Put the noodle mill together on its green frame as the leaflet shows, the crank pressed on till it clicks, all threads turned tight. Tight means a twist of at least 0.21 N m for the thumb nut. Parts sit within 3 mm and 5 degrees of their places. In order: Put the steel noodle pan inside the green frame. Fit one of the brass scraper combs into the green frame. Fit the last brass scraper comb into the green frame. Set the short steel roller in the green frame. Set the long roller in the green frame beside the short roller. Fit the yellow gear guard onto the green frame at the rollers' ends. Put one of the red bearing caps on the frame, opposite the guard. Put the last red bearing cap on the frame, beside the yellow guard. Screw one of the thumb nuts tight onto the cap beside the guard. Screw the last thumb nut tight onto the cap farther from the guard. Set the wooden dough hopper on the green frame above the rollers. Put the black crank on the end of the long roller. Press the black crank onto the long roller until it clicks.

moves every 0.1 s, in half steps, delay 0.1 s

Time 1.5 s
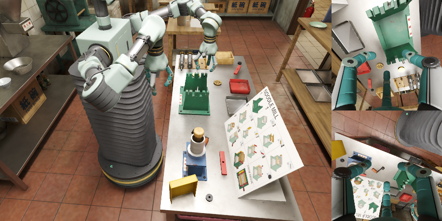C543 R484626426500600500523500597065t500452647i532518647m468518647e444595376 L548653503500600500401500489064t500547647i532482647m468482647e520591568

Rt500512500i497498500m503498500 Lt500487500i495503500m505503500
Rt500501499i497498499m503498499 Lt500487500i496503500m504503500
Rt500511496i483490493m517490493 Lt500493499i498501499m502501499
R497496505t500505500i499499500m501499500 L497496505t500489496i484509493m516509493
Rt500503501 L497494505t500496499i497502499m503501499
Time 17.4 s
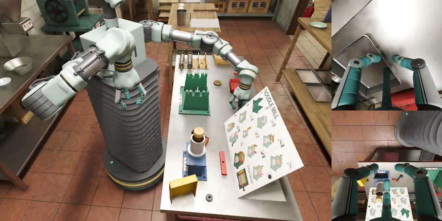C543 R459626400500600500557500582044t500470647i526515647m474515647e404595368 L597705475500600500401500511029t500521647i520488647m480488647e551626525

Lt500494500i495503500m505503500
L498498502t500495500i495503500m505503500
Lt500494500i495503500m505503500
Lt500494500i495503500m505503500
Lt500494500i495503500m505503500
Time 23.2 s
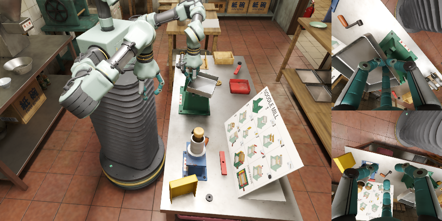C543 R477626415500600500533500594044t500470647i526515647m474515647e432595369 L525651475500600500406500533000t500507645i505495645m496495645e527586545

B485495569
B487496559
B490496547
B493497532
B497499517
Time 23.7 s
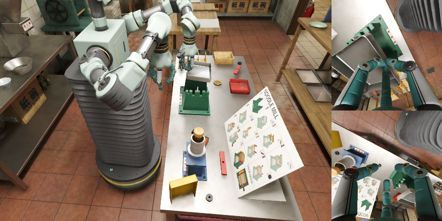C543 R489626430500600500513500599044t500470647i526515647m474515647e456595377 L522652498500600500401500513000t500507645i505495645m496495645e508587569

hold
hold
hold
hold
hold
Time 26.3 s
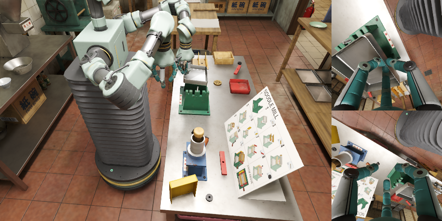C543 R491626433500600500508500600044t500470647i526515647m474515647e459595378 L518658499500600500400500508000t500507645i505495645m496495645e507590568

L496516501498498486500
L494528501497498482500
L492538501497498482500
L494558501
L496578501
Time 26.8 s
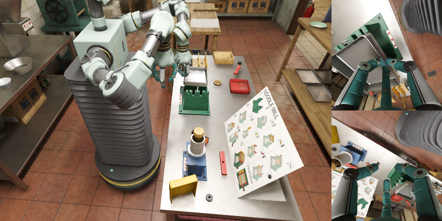C543 R491626433500600500508500600044t500470647i526515647m474515647e459595378 L518662498507600499401507507000t500507645i505495645m496495645e508592568

L496592501
L496600503
L496602503
L498604502
L498600502
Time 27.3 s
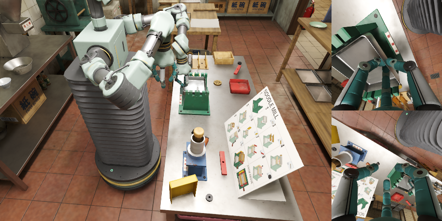C543 R491626433500600500508500600044t500470647i526515647m474515647e459595378 L518681498510599499401510507000t500507645i505495645m496495645e511603567

L498596502
L496578503
L496562503
L498544502
L498534502
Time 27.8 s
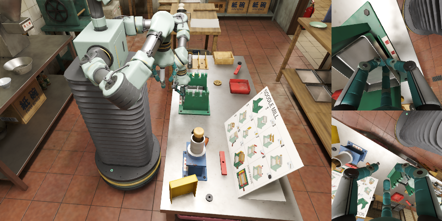C543 R491626433500600500508500600044t500470647i526515647m474515647e459595378 L518698498510599499401510507000t500507645i505495645m496495645e512615565

L498520502
hold
hold
hold
hold
hold
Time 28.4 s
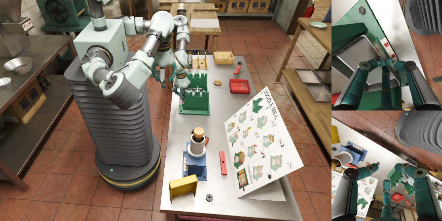C543 R491626433500600500508500600044t500470647i526515647m474515647e459595378 L518702498510599499401510507000t500507645i505495645m496495645e512618565

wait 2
Lt500480487i477515481m523515480
Lt500501500i499500500m501500500
Lt500501500i501499500m499499500
Lt500502500i502499500m498499500
Lt500502499i502499499m498499499
Lt500508500i507498500m493497500
Lt500511500i510496501m489496500
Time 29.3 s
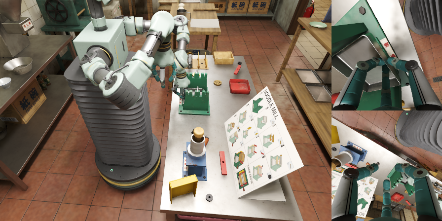C543 R491626433500600500508500600044t500470647i526515647m474515647e459595378 L518702498510599499401511507006t500511646i508492645m492492646e512618565

Li510497501
Lt500504500i506498501m494499500
hold
hold
hold
L498474500
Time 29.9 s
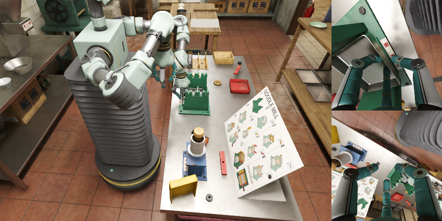C543 R491626433500600500508500600044t500470647i526515647m474515647e459595378 L518702498510599499401511507026t500521646i518489646m482490646e512618565

L498446500t500504500i504498500m496498500e499470506
L498406502e497442507
L497380505500498500500e494426513
L494362515500492500500e489414524
L490360528498484500500
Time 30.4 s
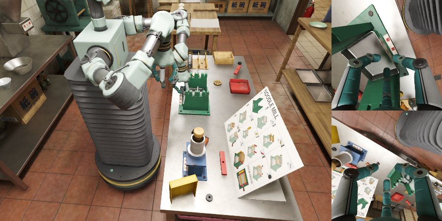C543 R491626433500600500508500600044t500470647i526515647m474515647e459595378 L518689498511599499401511507034t500525646i522487646m478488646e512611566

L486372557496466503500
L484388585494448503500
L489416613495428505500
L493440632493412505500
L503464643493400505500
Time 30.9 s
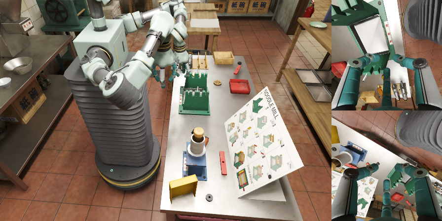C543 R491626433500600500508500600044t500470647i526515647m474515647e459595378 L516666512510600499403509478034t500525646i522487646m478488646e507596579

L512480646493394505500
L522494646492392503500
L530504645492392503500
L539514642492392503500
L547520641495390505500
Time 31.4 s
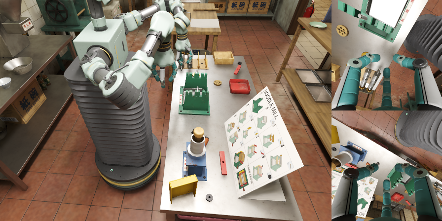C543 R491626433500600500508500600044t500470647i526515647m474515647e459595378 L519664540507600499441503419034t500525646i522487646m478488646e498598606

L555524637495390505500
L559526635495392505500
L564528630497392505500
L569530625496392503500
L577532622496392503500
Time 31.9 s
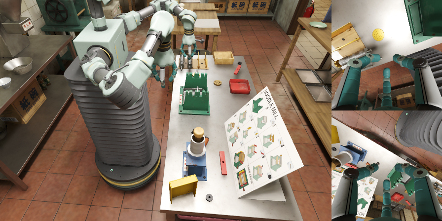C543 R491626434500600500508500600044t500470647i526515647m474515647e459595378 L531669566504600499511499401034t500525646i522487646m478488646e487605622

L580534617498392502500
L586534615498392502500
L589534610498392502500
L591536606498392502500
L592534600500396502500
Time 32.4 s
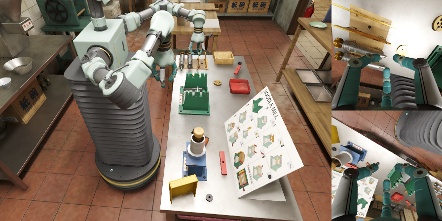C543 R491626434500600500508500600044t500470647i526515647m474515647e459595378 L548676588502600499575498433034t500525646i522487646m478488646e485611625

L584532589500406502500
L576526574502420502500
L561520556502440500500
L546512538502458500500
L528506522
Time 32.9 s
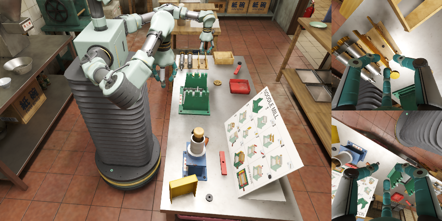C543 R491626434500600500508500600044t500470647i526515647m474515647e459595378 L563682604500600500599500485034t500525646i522487646m478488646e493616617

hold
L502498502500496498500
hold
hold
hold
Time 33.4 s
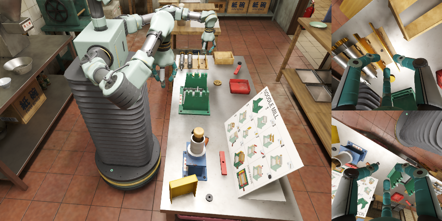C543 R491626434500600500508500600044t500470647i526515647m474515647e459595378 L566683606500600500600500492034t500525646i522487646m478488646e495618614

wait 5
L496496499
hold
hold
hold
L498518498
L498538500
L498558500500500502500
L496564501
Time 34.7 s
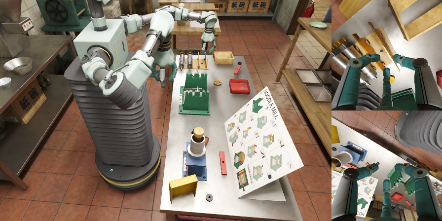C543 R491626434500600500508500600044t500470647i526515647m474515647e459595378 L566685606500600500600500492034t500525646i522487646m478488646e495619614

L496562501
L496556499
L496538499
hold
hold
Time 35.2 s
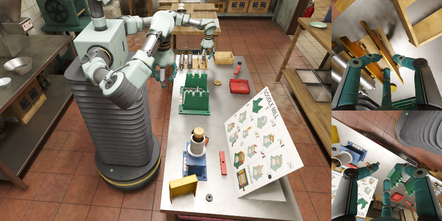C543 R491626434500600500508500600044t500470647i526515647m474515647e459595378 L566696606499600500600501492034t500525646i522487646m478488646e496625612

Lt500497500i497502500m503502500
Lt500496500i496502500m504502500
Li496502500
Lt500496500i496503500m504502500
Lt500496500i496503500m504502500
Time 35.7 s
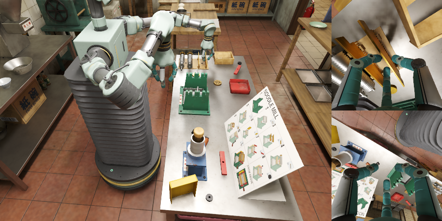C543 R491626434500600500508500600044t500470647i526515647m474515647e459595378 L566698606499600500600501492027t500521646i519489646m481489646e496626612

Li496503500m504502500
Lt500496500i496502500m504502500
Lt500496500i496502500m504502500
Li496502500m504502500
Lt500496500i496502500m504502500
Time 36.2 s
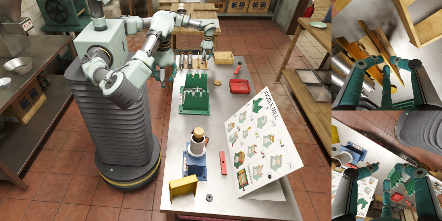C543 R491626434500600500508500600044t500470647i526515647m474515647e459595378 L566698606499600500600501492016t500516646i514492647m486492646e496626612

Lt500496501i495503500m504503500
Li495503500m504503500
Lt500501500i495503500m504503500
Li500500499m505503499
Lt500498499i499501499
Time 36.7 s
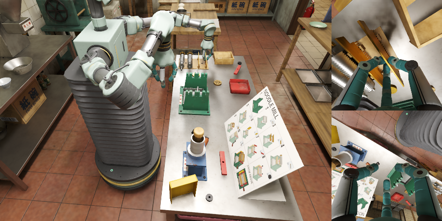C543 R491626434500600500508500600044t500470647i526515647m474515647e459595378 L566698606500600500600500492006t500512647i508495647m491495647e496626612

Lt500487495i487508492m512507492
Lt500478489i475515482m522513482
Lt500473482i469518472m529518472
Lm529517473
Lt500474483
Lm528517474
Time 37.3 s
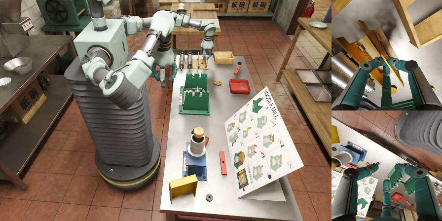C543 R491626434500600500508500600044t500470647i526515647m474515647e459595378 L566698606499600500600501492000t500510646i505496646m495496646e496626612

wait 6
L496468499
L495442493
L491414469
L487400439
L482398410
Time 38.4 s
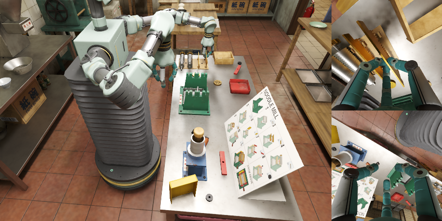C543 R491626434500600500508500600044t500470647i526515647m474515647e459595378 L566690604500600500600500492000t500510646i505496646m495496646e496623613

L478404392
L476414378
L475422372
L474428368
L474432366
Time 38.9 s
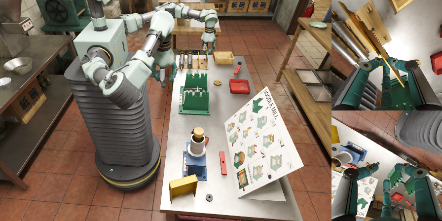C543 R491626434500600500508500600044t500470647i526515647m474515647e459595378 L562674583500600500600500492000t500510646i505496646m495496646e497613612

L474436366
L474438364
L473444362
L473446362
L473450360
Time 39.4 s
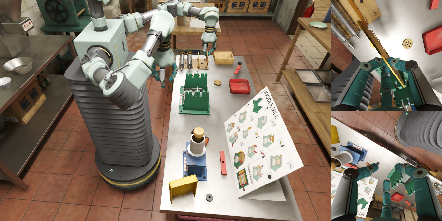C543 R491626434500600500508500600044t500470647i526515647m474515647e459595378 L558663559500600500600500492000t500510646i505496646m495496646e501606602

L473452360
L473456358
L473462358
L475466358
L473472358500502498500
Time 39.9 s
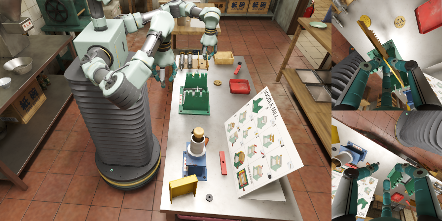C543 R491626433500600500508500600044t500470647i526515647m474515647e459595378 L553654529499600500600501492000t500510646i505496646m495496646e507600585

L473482360e517498382
L472494365e513510385
L476512380e510522393
L479528402e508528408
L486538435
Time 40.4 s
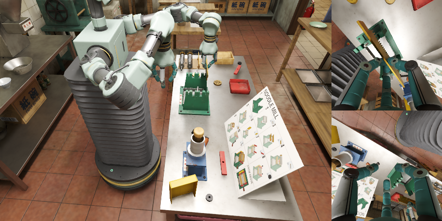C543 R491626433500600500508500600044t500470647i526515647m474515647e459595378 L548653502500600501600500491000t500510646i505496646m495496646e510600563

L490538463
L496526486
hold
hold
hold
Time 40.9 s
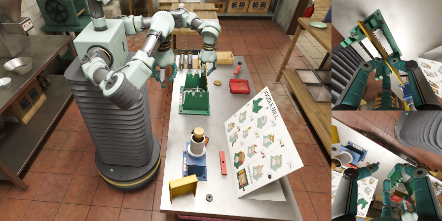C543 R491626433500600500508500600044t500470647i526515647m474515647e459595378 L547659495500600501600500491000t500510646i505496646m495496646e511604556

hold
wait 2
L497498505
L497498507
hold
hold
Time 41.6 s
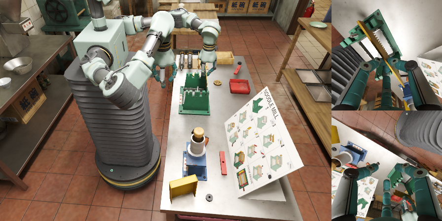C543 R491626433500600500508500600044t500470647i526515647m474515647e459595378 L547659496500600500600500491000t500510646i505496646m495496646e511605556

hold
hold
hold
L498496502
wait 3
L496514503
L498532502500498498500
L498550502
L499556504
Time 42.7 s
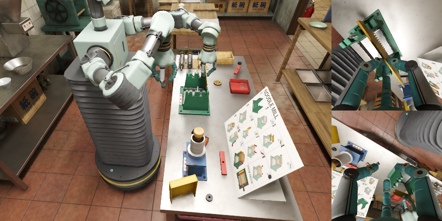C543 R491626433500600500508500600044t500470647i526515647m474515647e459595378 L547661496500600500600500492000t500510646i505496646m495496646e511606557

L496552503
L496546503
L496538503
L496532503
L496522503
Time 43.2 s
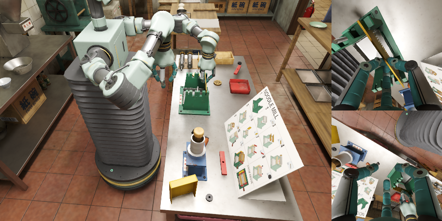C543 R491626433500600500508500600044t500470647i526515647m474515647e459595378 L547671496501600500600499492000t500510646i505496646m495496646e512613557

hold
hold
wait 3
L498498502t500487493i484510489m516510489
Lt500501500i499500500m501500500
Lt500501500i501499500m499499500
